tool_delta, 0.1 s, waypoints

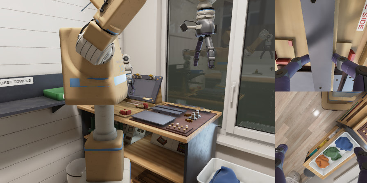R 234 27 661, 0 100 0, -3 0 100, 126, tips 0 -74 146, 0 74 147. L -56 321 1480, 15 98 -10, 57 0 82, 38, tips 0 27 146, 0 -27 146. Base. Camera 1310, 0 19 98, 100 0 0

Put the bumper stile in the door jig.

R501500500500500500500 L500500499499501500485t500485495i500522493 B492505524
